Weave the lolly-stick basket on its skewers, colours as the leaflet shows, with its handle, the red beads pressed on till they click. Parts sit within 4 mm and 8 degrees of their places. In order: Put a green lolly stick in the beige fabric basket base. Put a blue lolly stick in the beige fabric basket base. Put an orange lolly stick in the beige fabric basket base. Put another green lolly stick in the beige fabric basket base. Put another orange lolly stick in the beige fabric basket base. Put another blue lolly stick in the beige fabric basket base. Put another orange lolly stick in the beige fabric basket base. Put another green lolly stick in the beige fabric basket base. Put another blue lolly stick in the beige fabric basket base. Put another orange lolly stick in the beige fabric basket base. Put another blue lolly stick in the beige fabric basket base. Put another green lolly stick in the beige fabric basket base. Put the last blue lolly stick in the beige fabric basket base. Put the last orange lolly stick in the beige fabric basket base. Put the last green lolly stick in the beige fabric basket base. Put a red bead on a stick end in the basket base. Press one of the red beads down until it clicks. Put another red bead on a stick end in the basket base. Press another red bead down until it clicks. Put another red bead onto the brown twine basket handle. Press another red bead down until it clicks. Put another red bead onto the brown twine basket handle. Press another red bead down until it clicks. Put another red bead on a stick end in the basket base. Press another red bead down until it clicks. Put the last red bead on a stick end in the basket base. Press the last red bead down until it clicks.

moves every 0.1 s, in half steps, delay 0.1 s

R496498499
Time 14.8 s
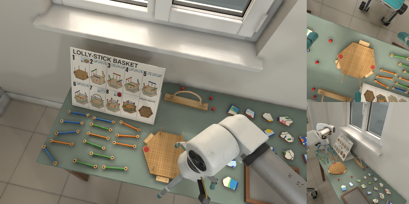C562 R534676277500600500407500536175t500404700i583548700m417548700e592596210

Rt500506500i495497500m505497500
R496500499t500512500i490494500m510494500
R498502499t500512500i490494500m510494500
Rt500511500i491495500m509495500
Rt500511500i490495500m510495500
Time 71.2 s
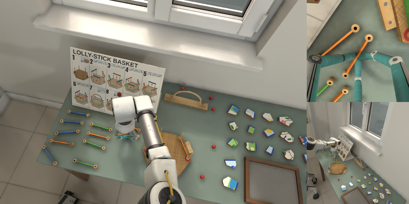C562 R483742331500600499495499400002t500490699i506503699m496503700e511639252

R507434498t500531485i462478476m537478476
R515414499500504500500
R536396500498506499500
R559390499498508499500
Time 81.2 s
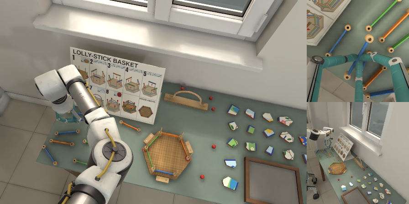C562 R428723342501600501501501400000t500494698i504504698m497505699e485635275

R622442451498470499500
R627452448498470499500e610476438
R629460449498470499500
R630466447498470499500
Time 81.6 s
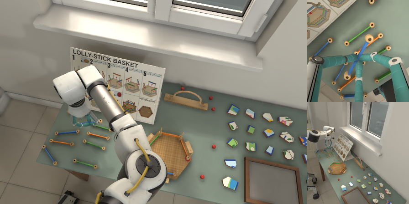C562 R449715334501600501518500402000t500494698i504504698m497505699e504630265

R633472446498470499500
R633474446498470499500
R633478446498470499500
R633482446498470499500
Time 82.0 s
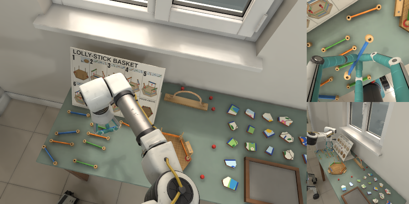C562 R471711326501600500534500406000t500494698i504504698m497505699e519625252

R633484446498470499500
R634486446498470499500
R634488446498470499500
R634490446499470497500
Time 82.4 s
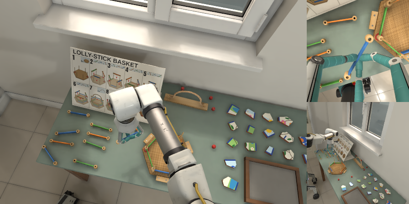C562 R493709317501600500550499413000t500494698i504504698m497505699e530621238

R633492446498470499500
R634492446498470499500
R634494446498470499500
R634494446499470497500
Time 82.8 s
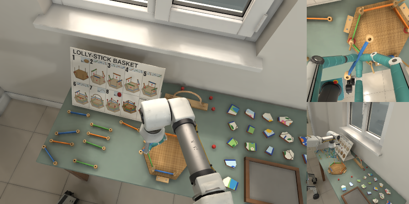C562 R515708309501600499563498423000t500494698i504504698m497505699e536617225

R633496446499472497500
R630498447501476498500
R616502451500482500500
R598504460
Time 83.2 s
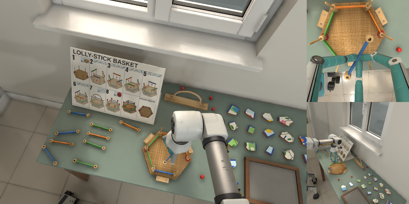C562 R536709300502600499574498432000t500494698i504504698m497505699e540613215

R567510472
R540514482
R518512491
R506506496501500498500
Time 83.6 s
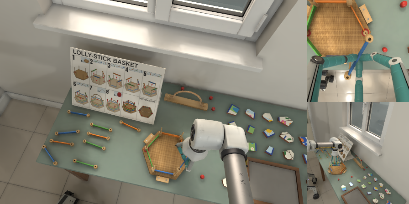C562 R545711297502600499575498434000t500494698i504504698m497505699e540613212

R501500498
hold
hold
R496498499500502500500
R494502498500506500500
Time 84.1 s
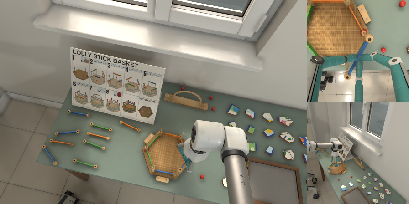C562 R546711297502600499575498434000t500494698i504504698m497505699e540613211

R494506498500508500500
R494508498
R496510499
R496512499
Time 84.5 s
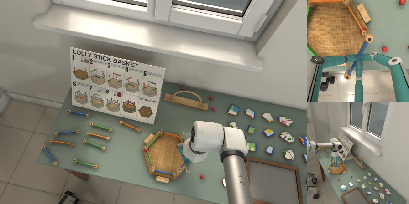C562 R545713297502600499573498431000t500494698i504504698m497505699e540614212

R496512499
R496512499
R496512499
R496512499
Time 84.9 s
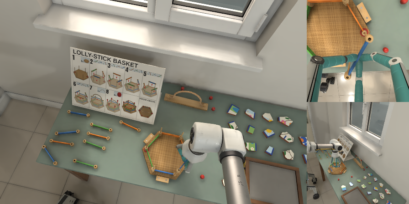C562 R545715297502600499573498431000t500494698i504504698m497505699e540615212

R498510499
hold
hold
hold
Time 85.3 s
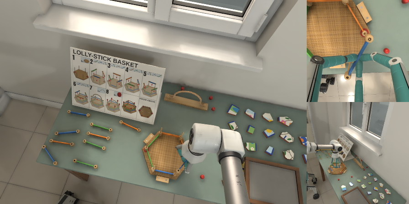C562 R545717297502600499573498431000t500494698i504504698m497505699e540616213

hold
R496510499
R496524499
R496544499
R498558499
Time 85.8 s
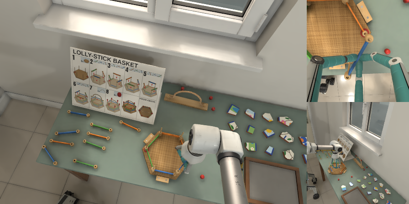C562 R545720297502600499573498431000t500494698i504504698m497505699e539617213

R499564497
R496562499
R496548499
R496534499
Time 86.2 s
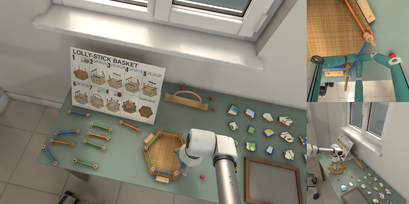C562 R545731297502600499573498431000t500494698i504504698m497505699e537622216

R498518499
hold
hold
hold
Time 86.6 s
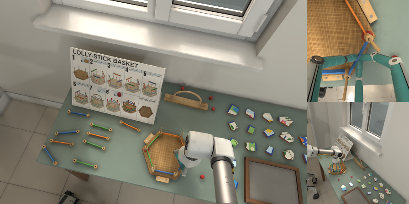C562 R545733297502600499573498431000t500494698i504504698m497505699e537623216

hold
R496498499t500516493i480488490m519487490
Rt500501500i500500501m500500501
Rt500499500i501500500m499500500
Rt500499500i501500500m499500500
R498494499t500499499i501500499m499500499
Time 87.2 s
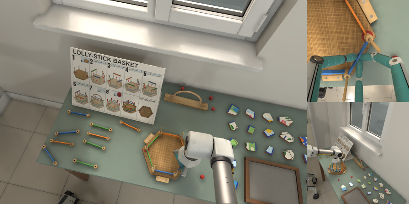C562 R545734297502600499573498431004t500491699i506506699m496506699e537623216

R498490499t500498499i502501499m498501499
R498472499t500491500i507503500m490504500
R496452501500502500500t500489501i509504500m487505500
R487426508500510500500t500493501m491503501
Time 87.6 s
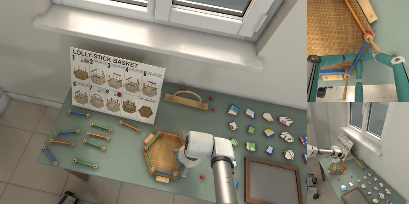C562 R545732297502600499573498431016t500484698i511508699m489509699e537622215

R473408518500518500500i504501501
R456404531500530500500m500499500e508466513
R439412543500540500500m500499500
R424428555500546500500
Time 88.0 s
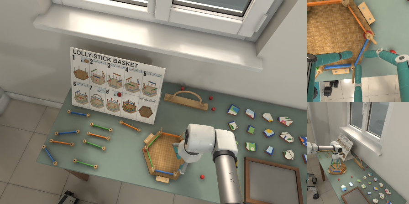C562 R541718300502600499565498424027t500480699i517510700m483510699e539616216

R415444564500550500500
R407458568500550500500
R404470571500550500500
R402482572500550500500
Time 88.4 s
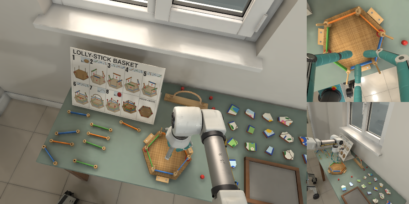C562 R528710310502600499542499409027t500480699i517510700m483510700e536616226

R402490572500550500500
R402496572500550500500
R403502573502550501500
R403510573502550501500
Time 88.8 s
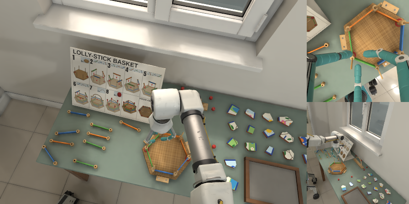C562 R512708322501600499515498401027t500480699i517510700m483510700e530619239

R404520571502550501500
R405532567502550501500
R410544565502550501500
R419562559503550499500
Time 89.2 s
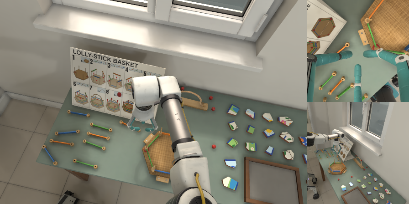C562 R497712334500600499487499401027t500480699i517510700m483510700e520624252

R429578552503548499500
R447588537503538499500
R464590524502526501500
R481574513502514501500
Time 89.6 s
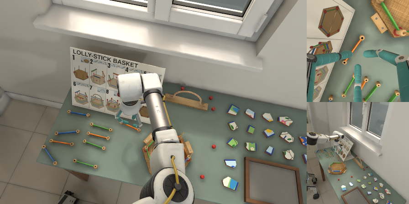C562 R487725342500600499463499407027t500480699i517510700m483510700e510631260

R490558505
R494534500
R497516497
hold
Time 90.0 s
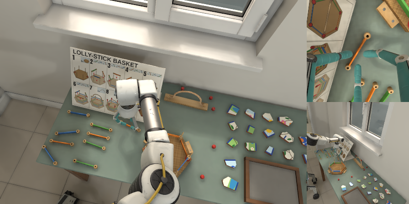C562 R485734343500600500459499409027t500480699i517510700m483510700e506634261

R498498499
hold
hold
R498514499t500504500i495497499m504497500
R497530501501502498500
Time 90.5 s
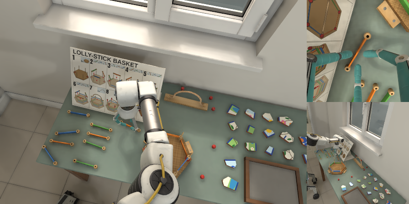C562 R485735344500600500459500409025t500481699i516509700m484509700e506635261

R498536499t500504500i495497500m505498500
R497530501t500504500i496498500m505498500
R498520499t500504500i496498500m504498500
Rt500504500i496497500m504497500
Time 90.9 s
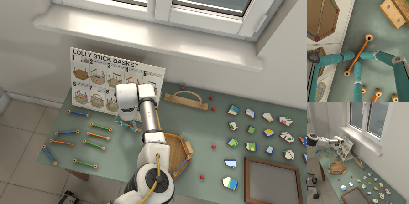C562 R485741344500600500458500409011t500487699i510506699m490506700e503637262

R499506497t500504500i496498500m504497500
Rt500504500i496498500m504497500
R498502499t500499500i500499500m505497500
Rt500501500i500499500m502499500
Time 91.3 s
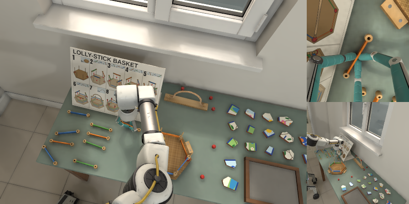C562 R485742344500600500458500409004t500489700i506504700m494504700e503637262

Rt500513495i486491493m514491493
R498494499t500525489i471483484m528483483
R497480497t500532484i462477476m538477475
R499462497500498500500
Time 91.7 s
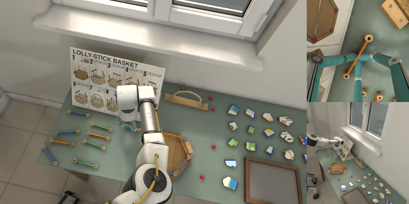C562 R485741344500600500458500409000t500493698i504503698m497503699e503637262

R499444496500488500500t500529486
R501434496498478499500i463478477
R504432495498466499500
R506432494498458499500
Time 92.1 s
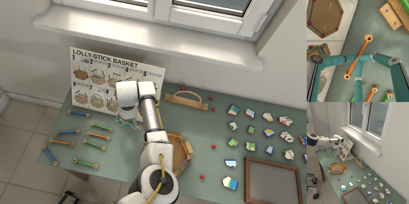C562 R486732343501600500467500406000t500493698i504503698m497504699e507633261

R510436489498452499500
R513436487500450500500
R518440485500450500500
R522442484500450500500
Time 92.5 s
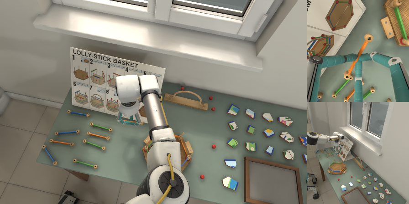C562 R488722342501600500494500400000t500493698i504503698m497504699e512628259

R525446481498450499500
R529452476498450499500
R534456474498452499500
R538460471498452499500
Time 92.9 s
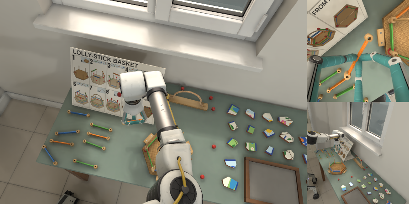C562 R493715339501600500521500402000t500493698i504503698m497504699e518623255

R540464469498450499500
R543470468498450499500
R545476467497450501500
R546480465497450501500
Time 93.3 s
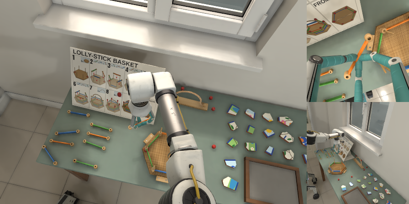C562 R500710334502600499547499412000t500493698i504503698m497504699e523620250

R548484466497452501500
R548488466498452499500
R550494464498460499500
R550500464500468500500
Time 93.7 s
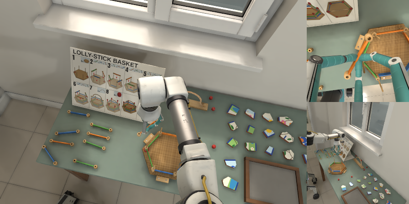C562 R508708328502600499569498427000t500493698i504503698m497504699e528618244

R539510471500480500500
R524516479
R510514489
hold
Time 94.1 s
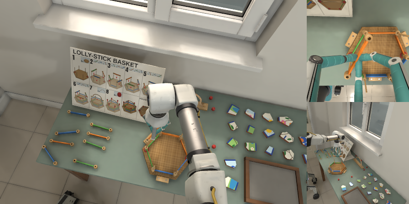C562 R514710324502600499575498434000t500493698i504503698m497504699e530618240

hold
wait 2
R497500497500502500500
R497502497500506500500
R495506496500508500500
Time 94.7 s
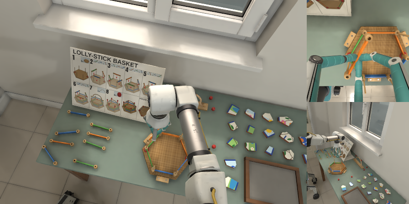C562 R514711324502600499575498433000t500493698i504503698m497504699e530618240

R497508497
R496510499
R496510499
R496510499
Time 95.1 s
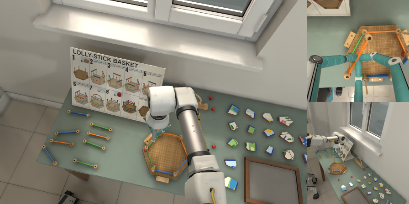C562 R514713324501600499573498431000t500493698i504503698m497504699e530619240

R499510497
R499510497
R499510497
R496510499
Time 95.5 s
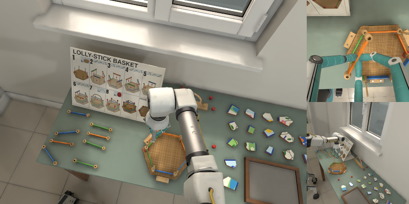C562 R514715324501600499572498431000t500493698i504503698m497504699e529620240

R496510499
R496508499
hold
hold
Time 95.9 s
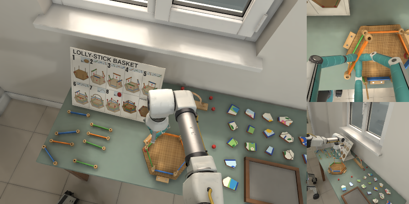C562 R514717324501600498572498431000t500493698i504503698m497504699e529621240

R498498499
hold
hold
R496512499
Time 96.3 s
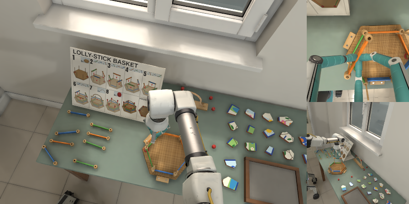C562 R514717324501600499572498431000t500493698i504503698m497504699e529621240

R496530499
R496550499
R498560499
R499554497
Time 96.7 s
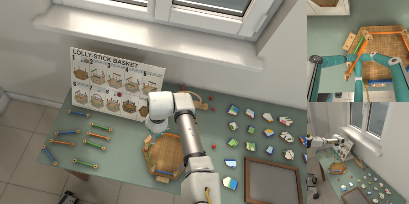C562 R514722324501600498572498431000t500493697i504503698m497504699e527624241

R499540497
R496522499
R496510499
hold
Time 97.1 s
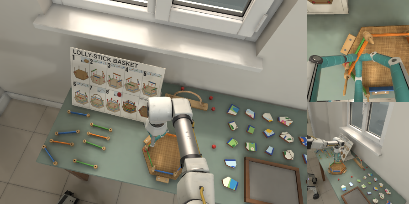C562 R514729324501600498572498431000t500493697i504503698m497504699e526626242

hold
hold
R498498499t500522491i471483484m528482484
R498500499t500508498i490494496m510494496
R499498497t500499500i501500500m499500500
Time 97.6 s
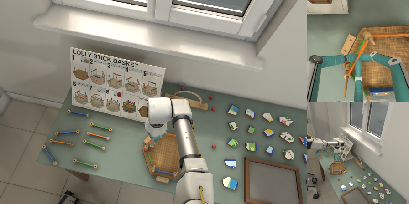C562 R514730324501600499572498431000t500492698i505504699m497504699e526627242

Ri501500500m499500500
R499494497t500499499i501500499m499500499
R498490499t500499499i501501499m499501499
R496474499t500495500i506503500m494503500
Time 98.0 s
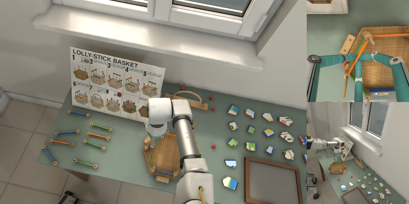C562 R514729324501600499572498431005t500490698i507505698m495505699e526626241

R494454500t500488501i509505501m489505501
R485430501501502498500t500490502i508504501
R470418507501506498500t500496501m494502500
R442428516500518500500t500501500i502500500
